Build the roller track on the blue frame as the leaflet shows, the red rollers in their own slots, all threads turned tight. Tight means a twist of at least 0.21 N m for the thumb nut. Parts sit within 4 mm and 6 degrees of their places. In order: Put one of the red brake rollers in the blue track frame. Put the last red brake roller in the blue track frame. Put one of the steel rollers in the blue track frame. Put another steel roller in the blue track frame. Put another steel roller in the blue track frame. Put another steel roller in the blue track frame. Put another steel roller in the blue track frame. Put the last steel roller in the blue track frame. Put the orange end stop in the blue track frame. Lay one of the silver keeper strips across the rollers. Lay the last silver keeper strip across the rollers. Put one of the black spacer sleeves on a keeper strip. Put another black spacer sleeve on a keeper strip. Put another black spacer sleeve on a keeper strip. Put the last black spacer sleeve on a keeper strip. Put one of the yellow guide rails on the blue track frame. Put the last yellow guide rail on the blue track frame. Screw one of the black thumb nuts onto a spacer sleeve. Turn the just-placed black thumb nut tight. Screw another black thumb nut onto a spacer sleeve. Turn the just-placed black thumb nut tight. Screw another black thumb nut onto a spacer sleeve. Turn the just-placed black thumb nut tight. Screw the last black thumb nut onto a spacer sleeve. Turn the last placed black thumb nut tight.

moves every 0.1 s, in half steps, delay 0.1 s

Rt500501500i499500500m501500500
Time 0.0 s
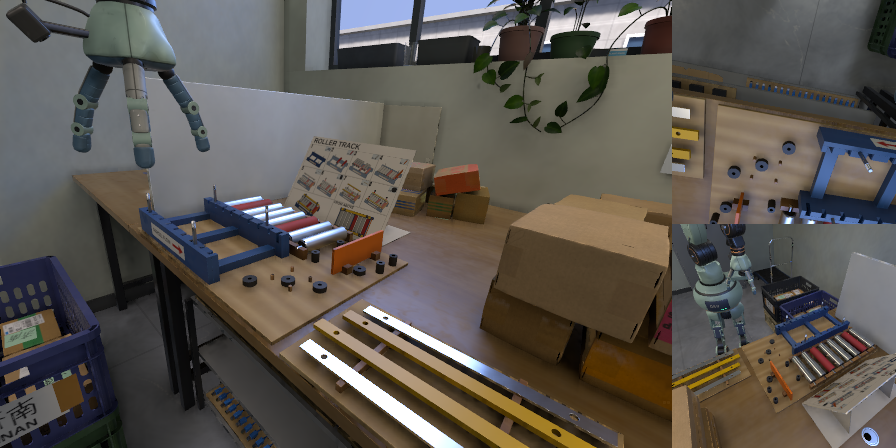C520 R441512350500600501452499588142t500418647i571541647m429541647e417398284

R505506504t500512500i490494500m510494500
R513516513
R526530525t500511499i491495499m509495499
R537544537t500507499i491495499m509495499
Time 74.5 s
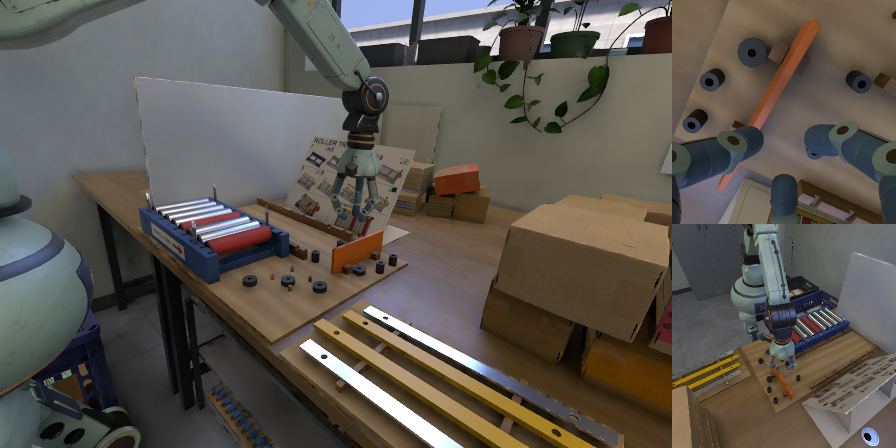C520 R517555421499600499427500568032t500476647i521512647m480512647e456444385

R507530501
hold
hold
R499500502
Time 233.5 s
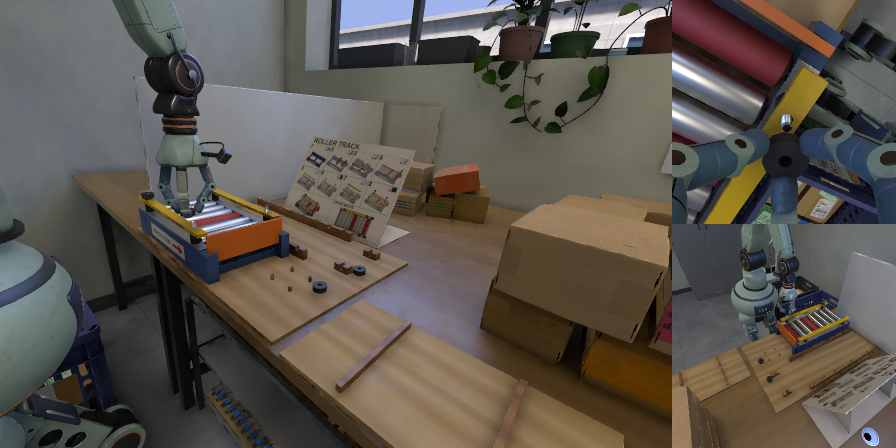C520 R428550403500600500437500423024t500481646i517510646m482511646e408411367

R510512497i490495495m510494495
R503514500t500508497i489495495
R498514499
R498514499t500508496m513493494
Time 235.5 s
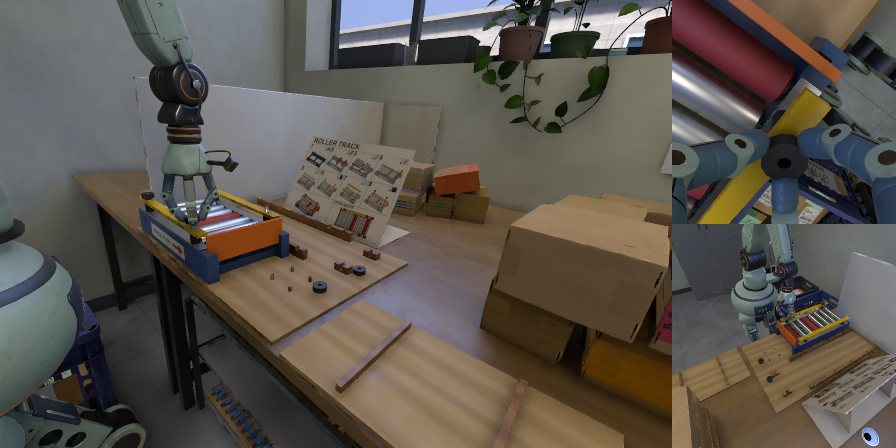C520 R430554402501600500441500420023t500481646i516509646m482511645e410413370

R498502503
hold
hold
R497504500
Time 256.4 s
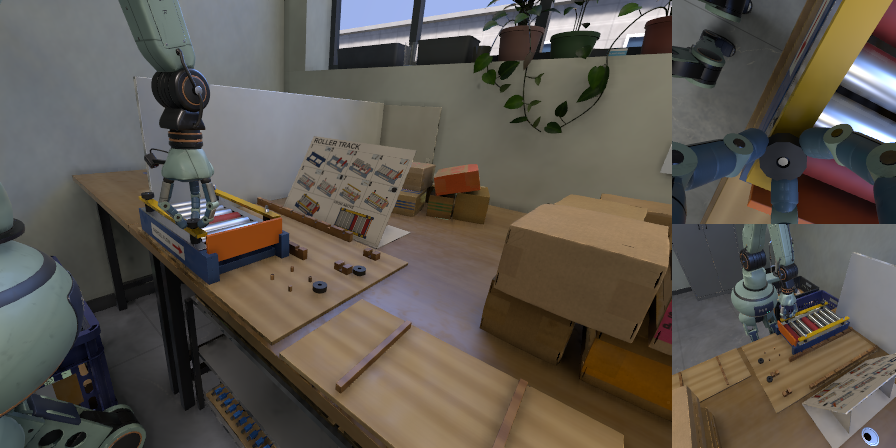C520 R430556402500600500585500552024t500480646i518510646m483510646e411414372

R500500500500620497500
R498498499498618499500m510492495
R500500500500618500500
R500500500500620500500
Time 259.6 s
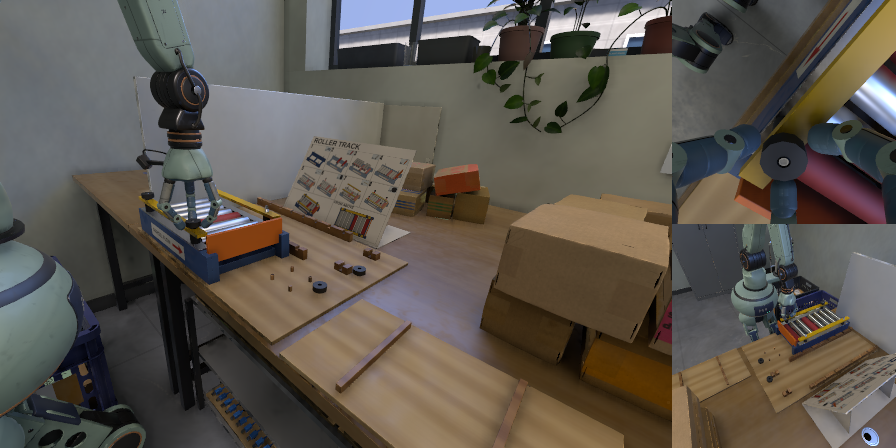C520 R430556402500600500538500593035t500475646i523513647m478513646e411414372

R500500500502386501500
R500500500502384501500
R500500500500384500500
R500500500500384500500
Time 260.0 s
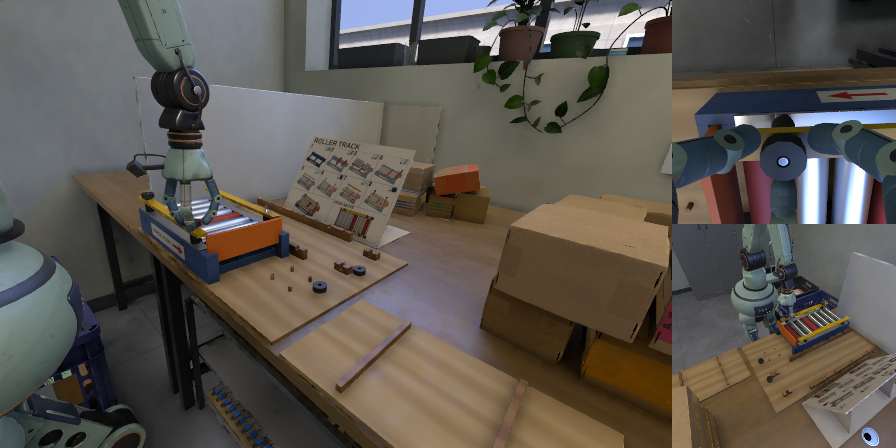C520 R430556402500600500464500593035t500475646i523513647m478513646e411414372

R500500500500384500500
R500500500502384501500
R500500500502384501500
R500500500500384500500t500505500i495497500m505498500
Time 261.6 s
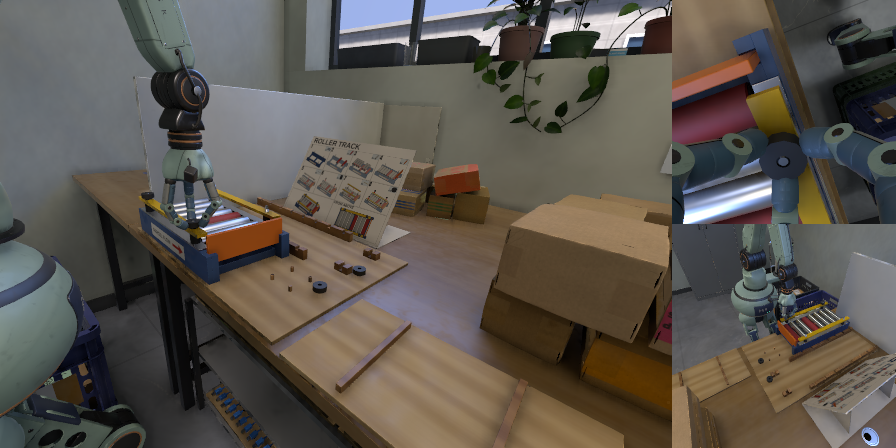C520 R430556402500600500401500515023t500480645i518510645m484510645e411414372

R500498500500608500500
R500500500498608499500
R500500500498608499500
R500498500498608499500
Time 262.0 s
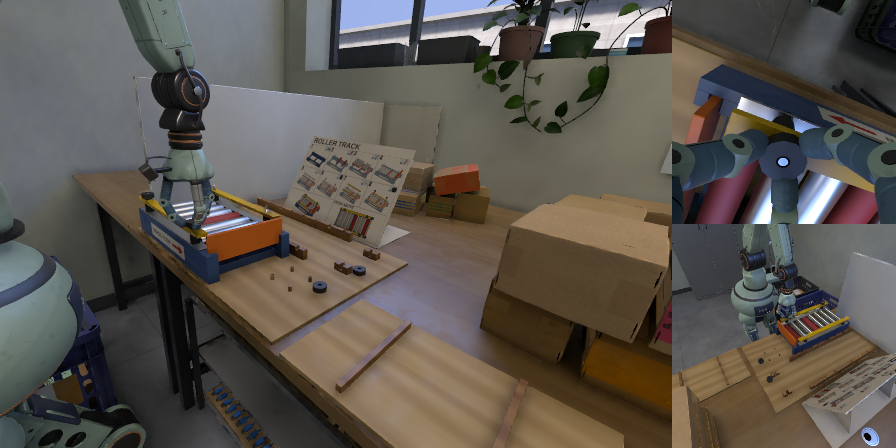C520 R430556402500600500452500588023t500480645i517509645m484510645e411414372

R500498500500608500500
R500500500501610498500
R498500499498610499500
R498498499498610499500
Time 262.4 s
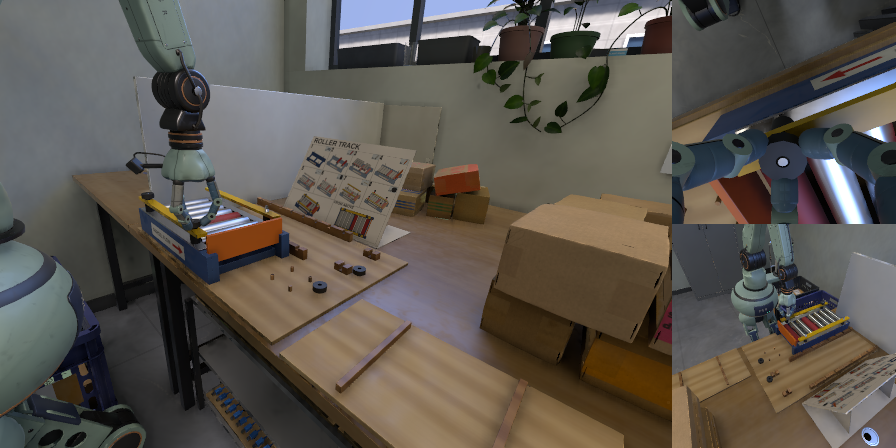C520 R430556402500600500531500595023t500480645i517509645m484510645e412414372

R500498500500608500500
R498500499500608500500
R498500499498608499500
R498498499498610499500t500514494i481492490m516487490
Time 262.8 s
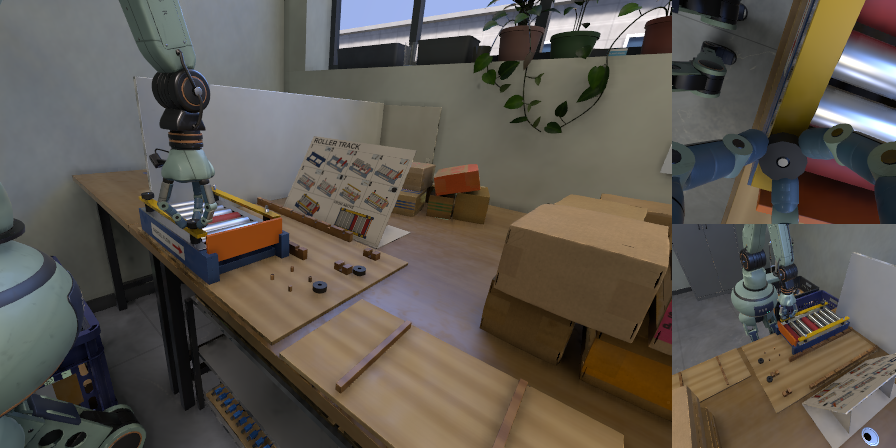C520 R430556402500600500586500551023t500480645i518509645m484510645e412414372

R498498499500610500500
R499500502501608498500
R499500502498608499500i479493490m513484490
R499498502498602499500
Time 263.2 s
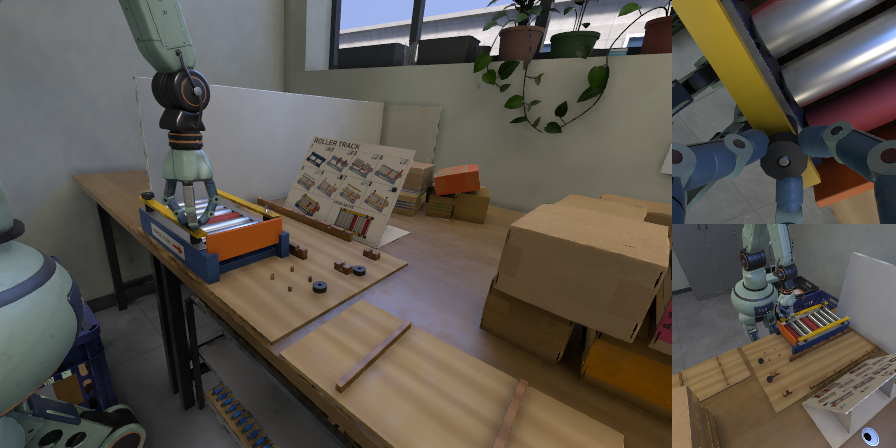C520 R430556402500600500596500472023t500481645i519507645m487513645e412414372

R500500503500564500500i477496490m511480490
R500500503500524500500i477498489m510479490
Rm509477490
Ri476500489
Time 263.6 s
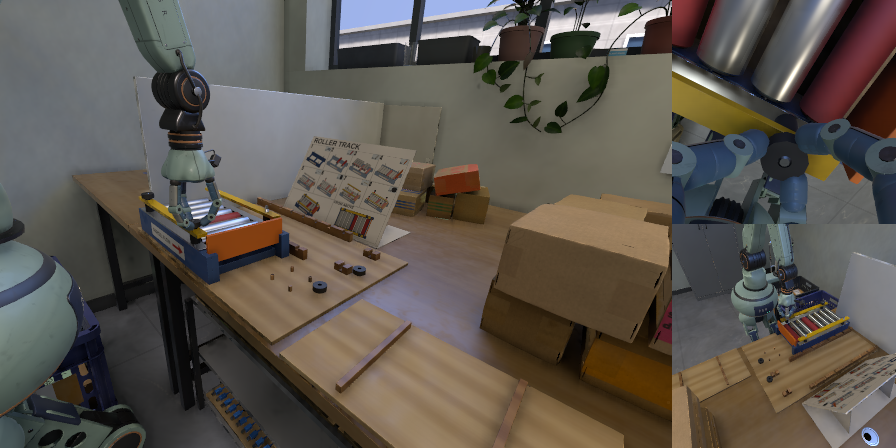C520 R430556402500600500572500431023t500481645i519506645m488515644e412414372

Rt500510495i483496492m509484492
R500498500501496498500t500504498i494500498m503495498
R500498500501494498500t500499500i501500500m499501500
R500500503500496500500t500497500i502502500m497502500
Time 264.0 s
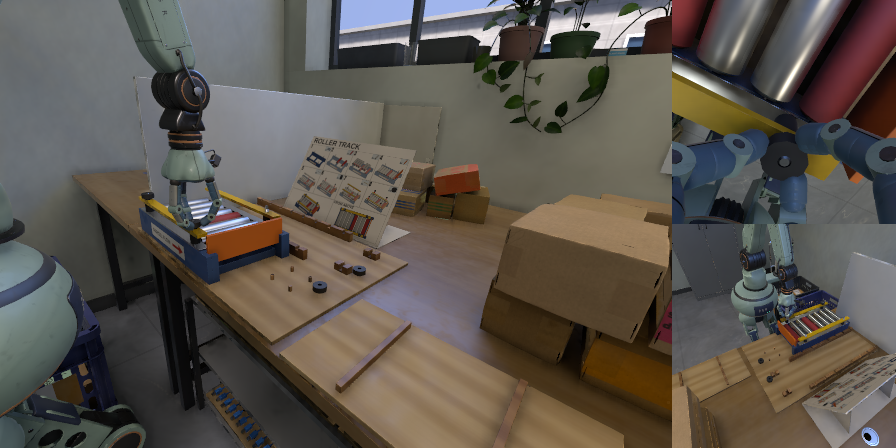C520 R430556402500600500574500432024t500480645i520506645m488515645e411414372

hold
R500500500i501501500
hold
hold
hold
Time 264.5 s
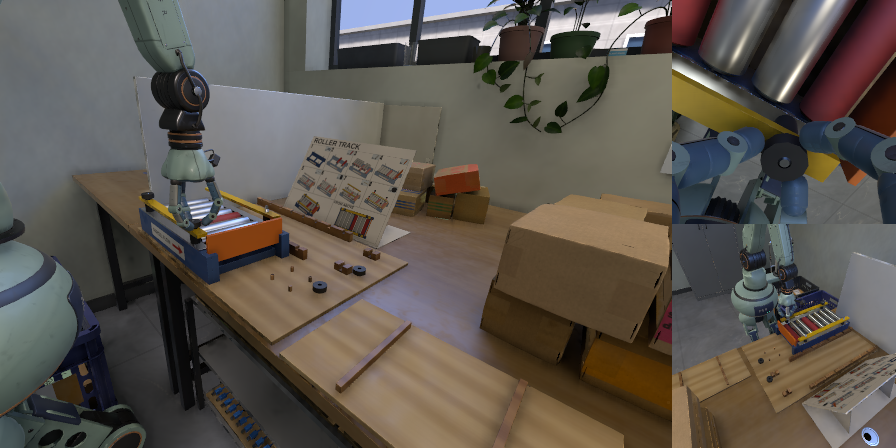C520 R430556402500600500574500433029t500477645i522507645m485517645e411414372

R500486500
R506472499t500497500i503502500m496500500
R532472492t500496501i503504501m494499501
R561482487500496500500t500496501i502505501m493499502
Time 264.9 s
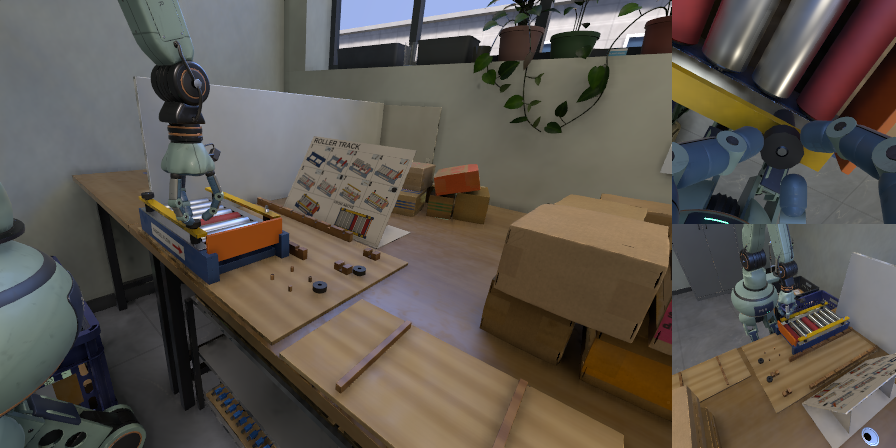C520 R432552402500600500574500433033t500475646i523509645m482516645e410412368

R583492481499476502500t500497501i501505501m494498502
R594498480500452500500
R596498478500434500500
R596498478500422500500t500499500m498500500
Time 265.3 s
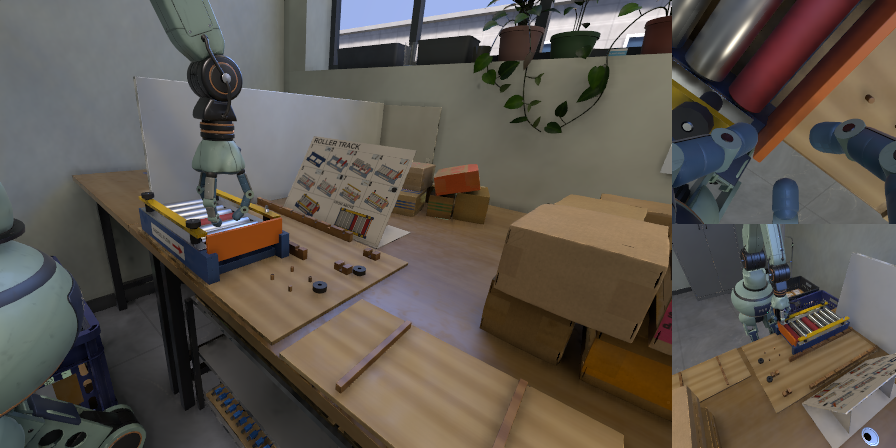C520 R452550397499600500591501459039t500472647i524514646m477514647e417414367

R597500479501410498500m499500500
R597502479501404498500
R598500478500398500500
R597500477500394500500
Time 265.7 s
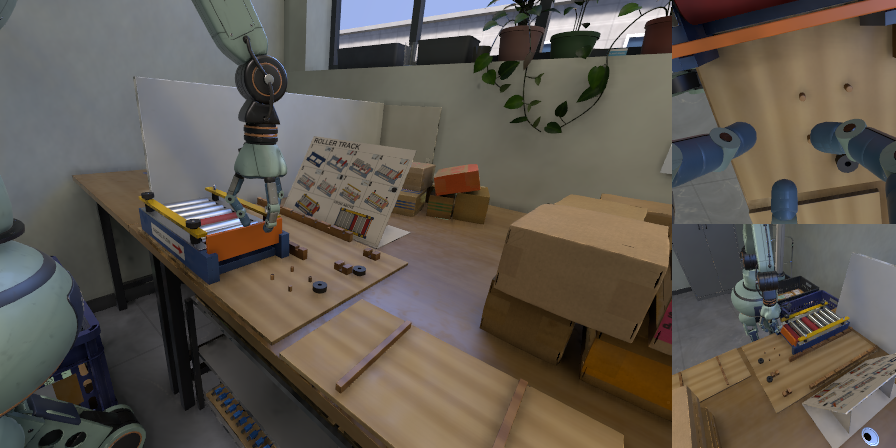C520 R473550392499600500596501528040t500472646i524514646m476514647e427419367

R596504478501392498500
R594510480501394498500
R579530483501398498500
R562550485501400498500
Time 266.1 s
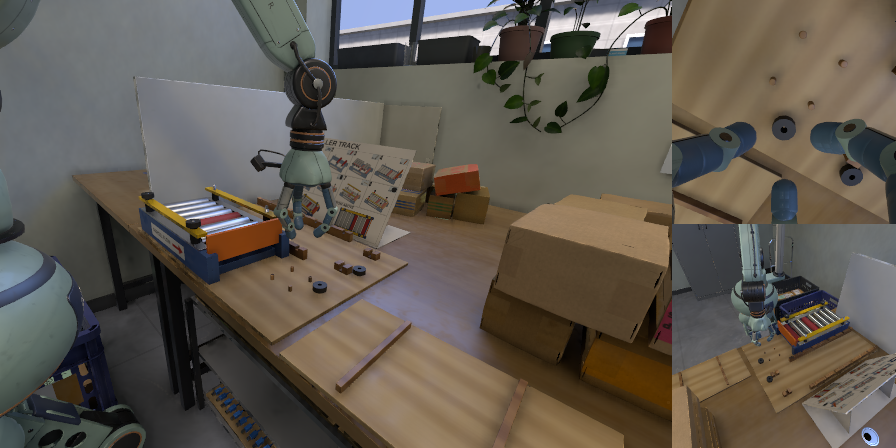C520 R493553388499600500547500588040t500472646i524514646m476514647e439426367

R539566492501406498500
R517568498501416498500
R503556500500428497500
R500538500500440497500
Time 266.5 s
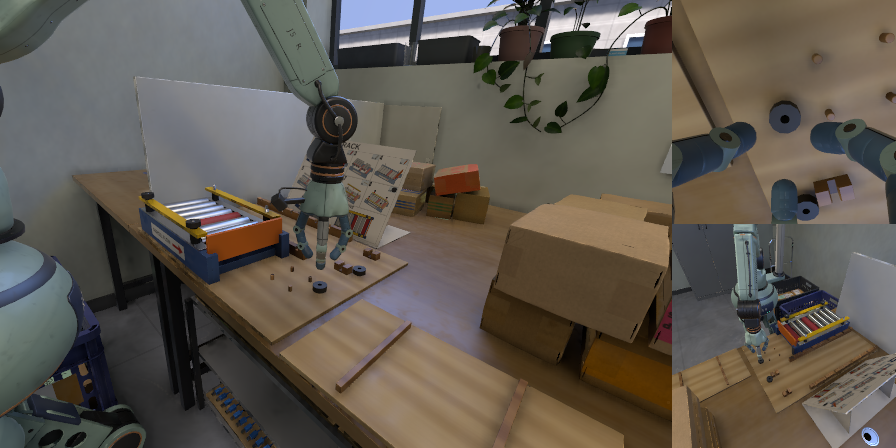C520 R498567386499600500485500599040t500472646i524514646m476514647e449435369

R500518500500466500500
R500504500500488500500
hold
hold
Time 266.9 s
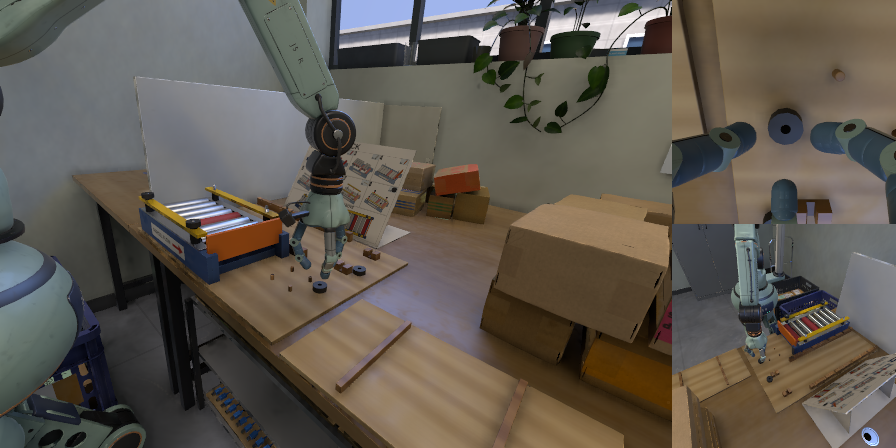C520 R498569386500600500470500595040t500472646i524514646m476514647e450436370

R499514502
R499528502
R499538502
R500540503
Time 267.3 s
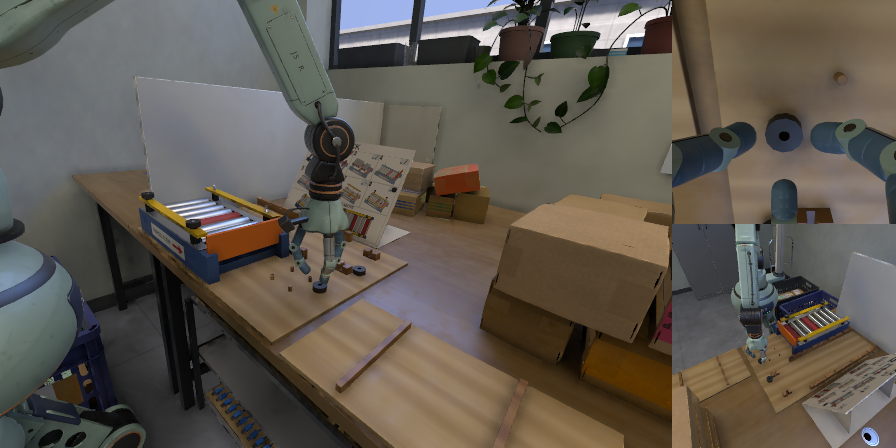C520 R498574387500600500470500595040t500472646i524514646m476514647e452440371

R500536500
R500528500t500506500i496498500m504497500
R500514500t500510500
R500504500500502500500t500505500m504497500
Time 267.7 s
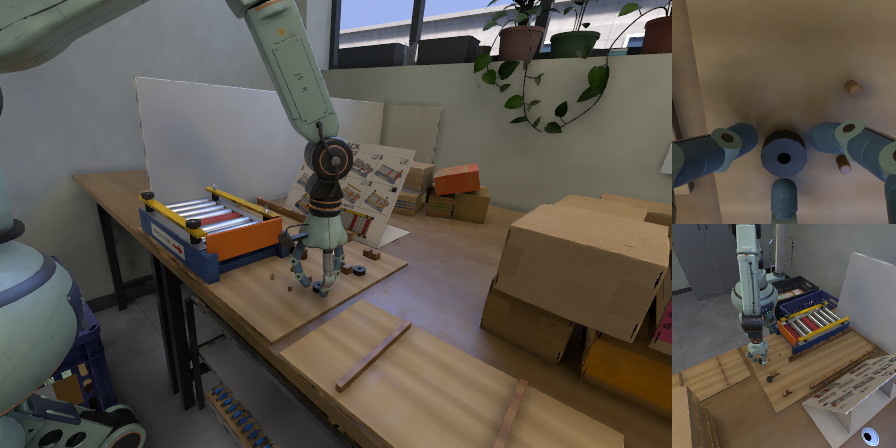C520 R498580387500600500470500595033t500476647i522513646m478513647e455444372

Rt500505500i496498500m505497500
R500500500i496498500m505498500
Ri496498500m504498500
Rt500502499i497499499m503498498
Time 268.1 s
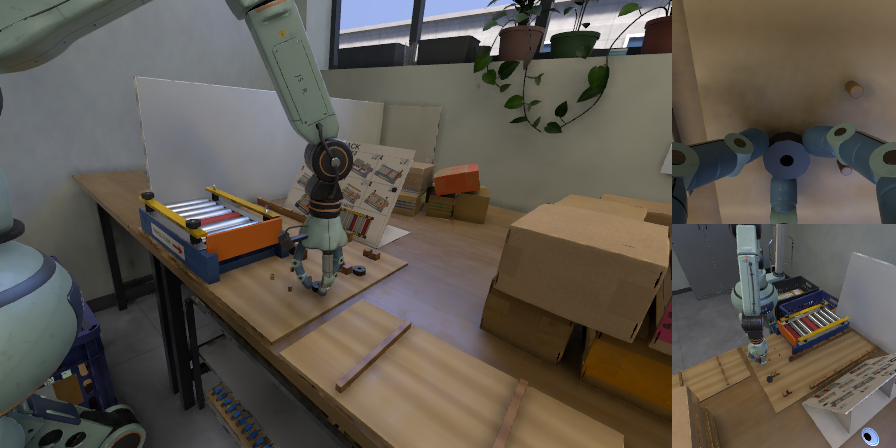C520 R498580387500600500471500596026t500480647i519511647m481511647e455444372

R500498500t500506497i493496496m508495495
R500484500t500510495i488493493m513493493
R500462500
R500436500i488493494
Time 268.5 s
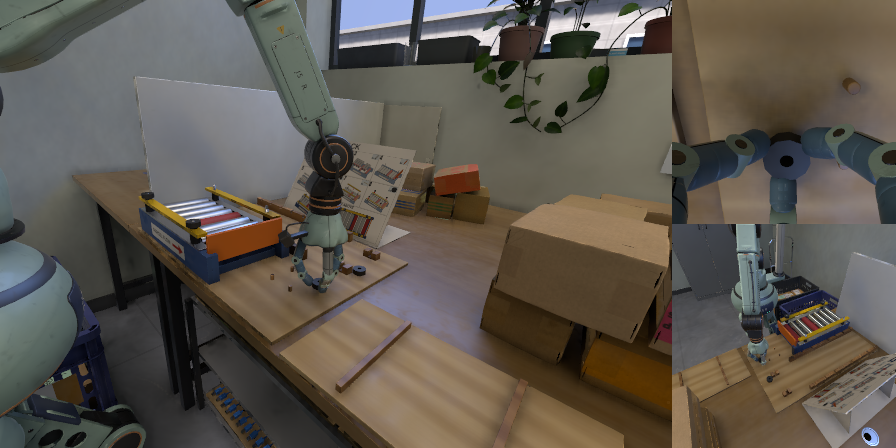C520 R498576387500600500471500596023t500482646i518510646m483509646e453441372

R499414502500498500500t500509496
R492402507500488500500
R485402516500476500500
R464418536500468500500
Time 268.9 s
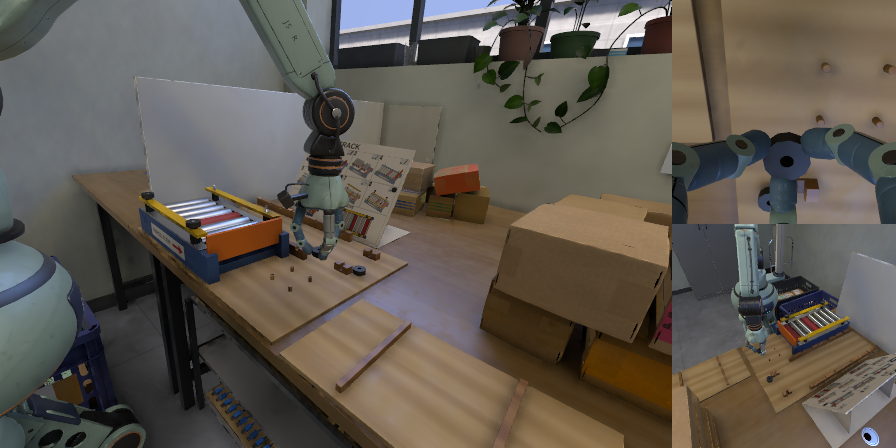C520 R497556389501600500462500593023t500482646i518510646m483509646e442428368

R443442557500462503500
R432468571499458502500
R427490575500454500500
R424498578502450501500t500507497i490494495m511495495
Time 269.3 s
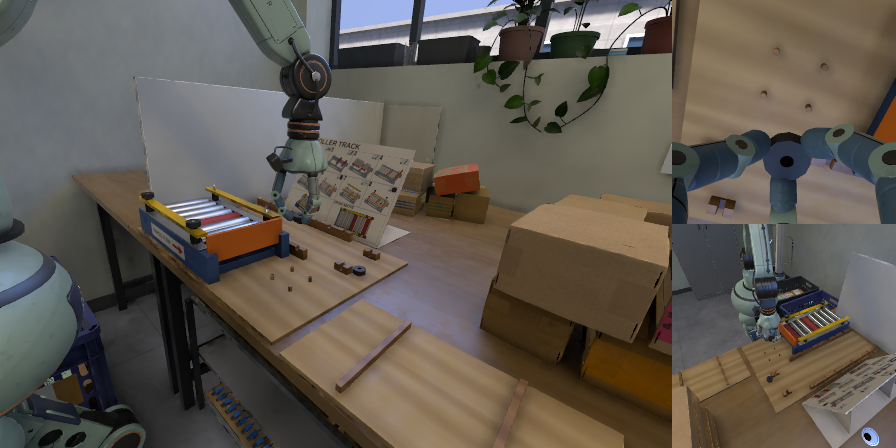C520 R482548403501600500435501576023t500482646i518510646m483509646e431422371

R424500575500450503500t500508497i489493495m512494495
R424500578500448503500t500509496i488493494m513494494
R424500578502444501500
R424500578502442501500m512494494
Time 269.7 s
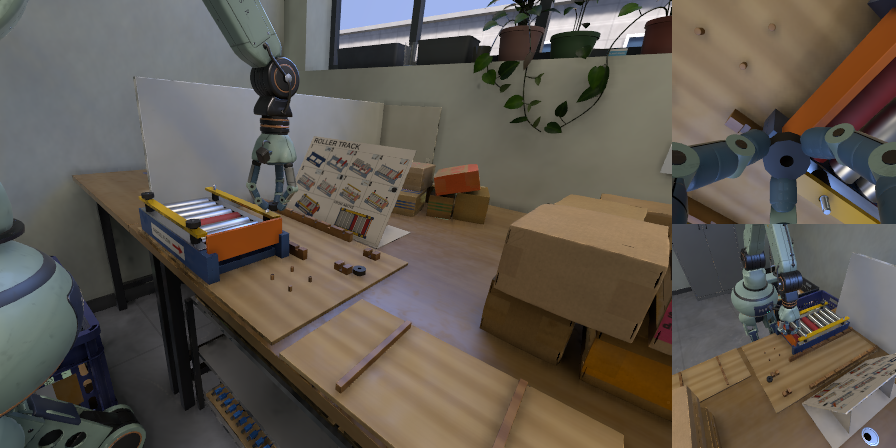C520 R466548420500600500410501544023t500482646i518510646m483509646e424422378

R425500576502442501500
R425500576502442501500
R424500578502440501500
R422502577502440501500
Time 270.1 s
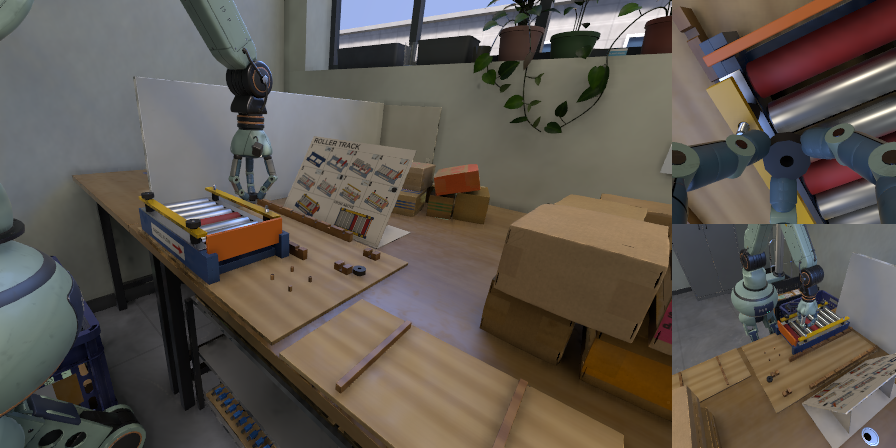C520 R449547437501600500400501501023t500482646i518510646m483509646e418423385

R424502578502440501500
R424500578500442503500
R424500578500444503500
R424500578502446501500
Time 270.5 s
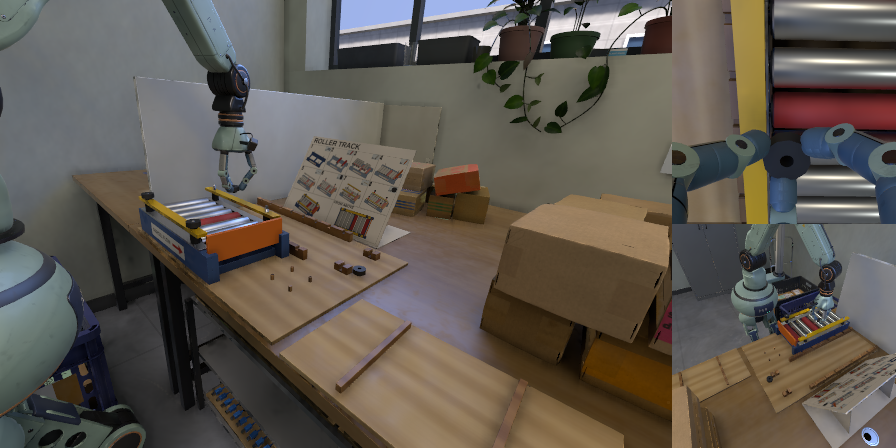C520 R432548454500600499409500458023t500482646i518510646m483509646e412427394

R424500578502448501500
R424500575502452501500
R425500576502454501500
R429500571502458501500
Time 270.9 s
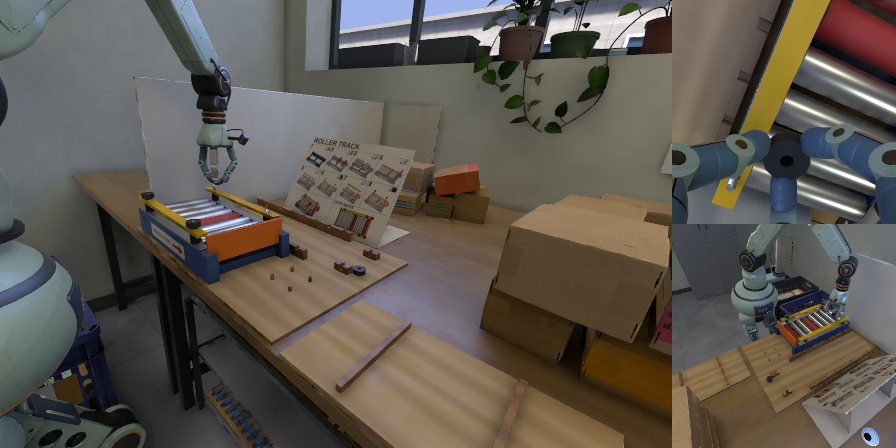C520 R416547471500600500431500428023t500482646i518510646m483509646e405433403

R437502565502460501500
R454506546502466501500
R473510527500472500500
R489508511500482500500
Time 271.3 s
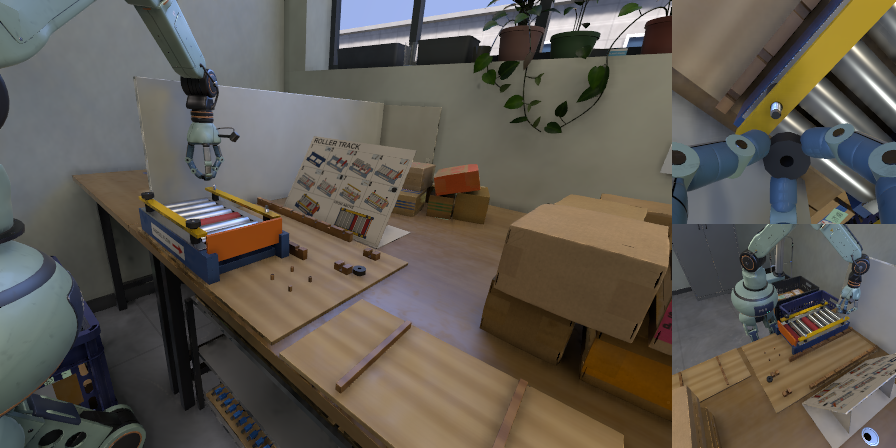C520 R405549481500600499452500412023t500482646i518510646m483509646e400438409

R498504503502494501500
hold
hold
R507500501500494500500
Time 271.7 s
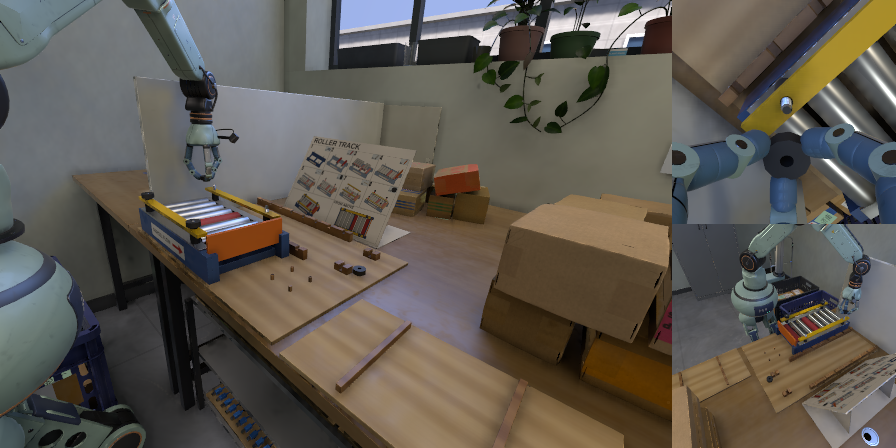C520 R405549482500600500455500411023t500482646i518510646m483509646e400439410

R514500501500488500500
R523500500500480500500
R526502500500476500500
R520508500500482500500
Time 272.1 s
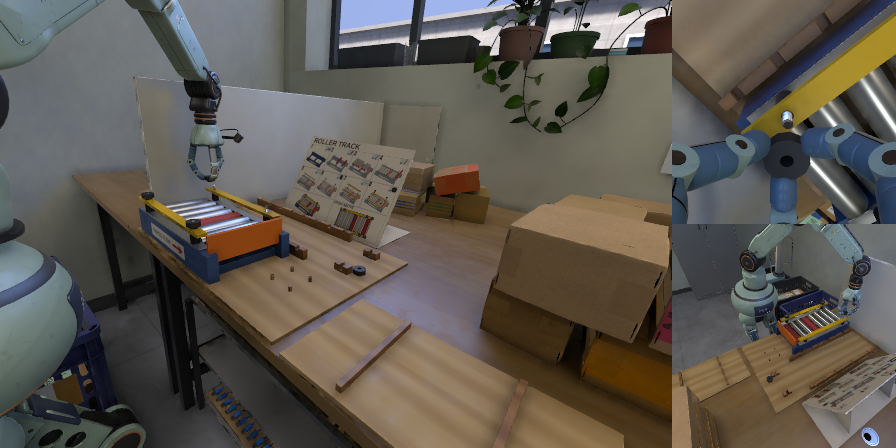C520 R409549482500600500467500405023t500482646i518510646m483509646e402439410

R512512501500488500500
R504514501
R502512501
R500510500
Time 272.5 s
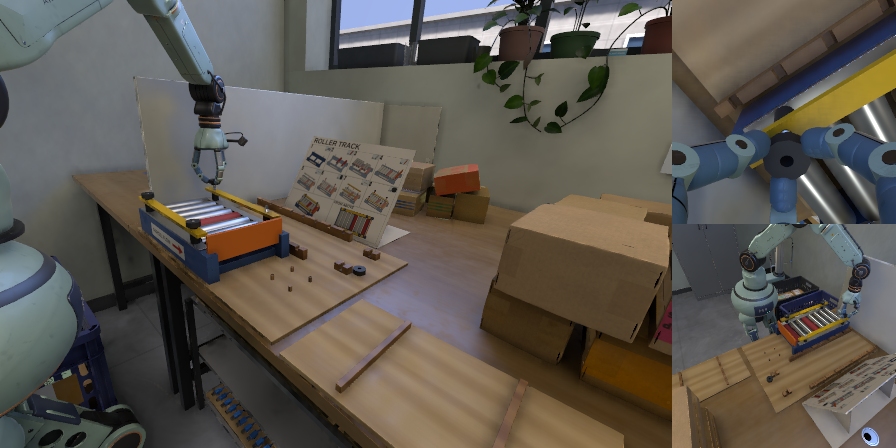C520 R411552482500600500473500404023t500482646i518510646m483509646e403441411

R500510500
R500506500
hold
hold
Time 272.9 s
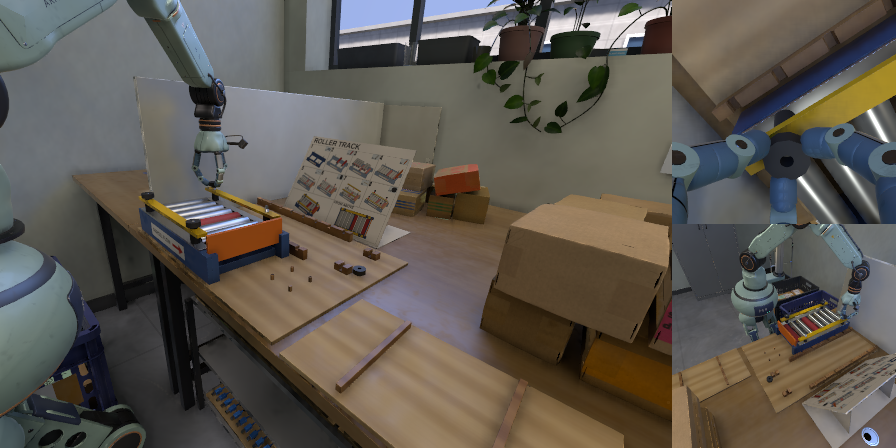C520 R411553482500600500472500404023t500482646i518510646m483509646e403441411

R500504500
R500506500
R501506498
R502504497500508500500t500506498i491495496m508497497
R502504497500546500500m509497497
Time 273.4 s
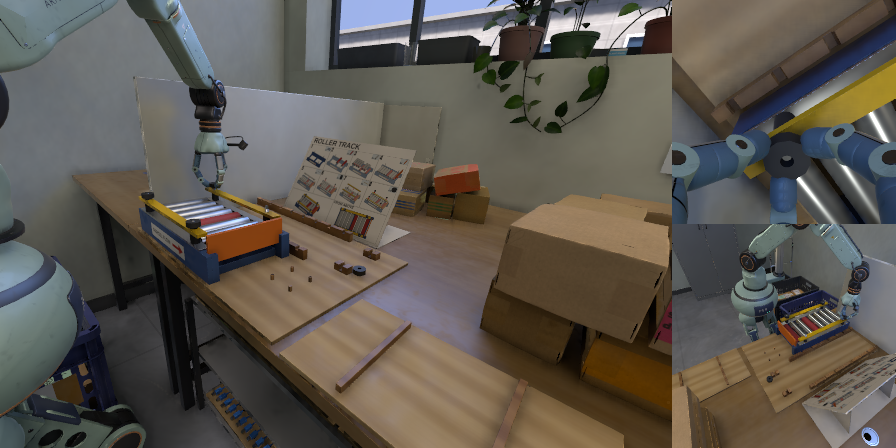C520 R411554482500600500472500404023t500482646i518510646m483509646e403442411

R501504498500588500500t500508497i490494495m510496496
R500504497500608500500t500509496i488493495m512495495
R500504497498612499500t500510496i487493494m512494494
R500504497498614499500
